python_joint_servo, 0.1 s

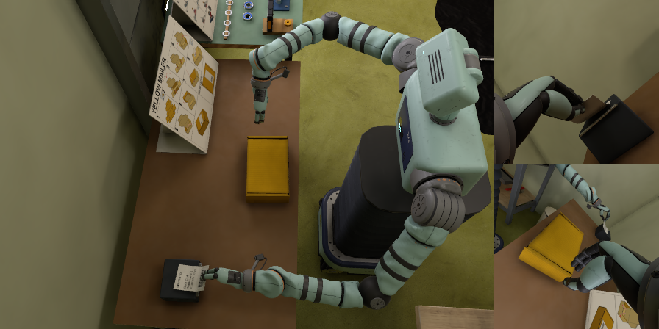R joints 64 55 -46 91 123 -83 -16, 520 -147 972, 0 0 -100, 14 99 0, 23, tips 12 21 104, 17 57 105, 4 57 106. L joints 25 40 -6 81 -8 -11 54, 663 394 935, 80 1 -60, -60 0 -80, 0, tips 12 -37 103, 18 -42 105, 5 -45 105. Torso joints 252. Base. Camera 478 605 2183, 6 -42 -90, -100 -6 -4
right.servo_j([1.120, 0.954, -0.809, 1.593, 2.152, -1.444, -0.278])
right.gripper.move(0.023)
right.move_thumb(0.012, 0.021, 0.104)
right.move_index(0.017, 0.057, 0.105)
right.move_middle(0.004, 0.057, 0.106)
left.servo_j([0.438, 0.694, -0.113, 1.415, -0.142, -0.188, 0.937])
left.gripper.move(0.000)
left.move_thumb(0.012, -0.037, 0.103)
left.move_index(0.018, -0.042, 0.105)
left.move_middle(0.005, -0.045, 0.105)
torso.move(0.252)
base.move(0.000, 0.000, 0.000)

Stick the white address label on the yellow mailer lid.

right.servo_j([1.120, 0.953, -0.810, 1.590, 2.152, -1.444, -0.279])
right.gripper.move(0.024)
right.move_thumb(0.013, 0.021, 0.104)
right.move_index(0.017, 0.058, 0.105)
right.move_middle(0.004, 0.058, 0.105)
left.servo_j([0.468, 0.899, -0.233, 1.567, 0.113, -0.422, 1.034])
left.move_thumb(0.017, -0.062, 0.089)
left.move_index(0.015, -0.022, 0.094)
left.move_middle(0.004, -0.035, 0.100)
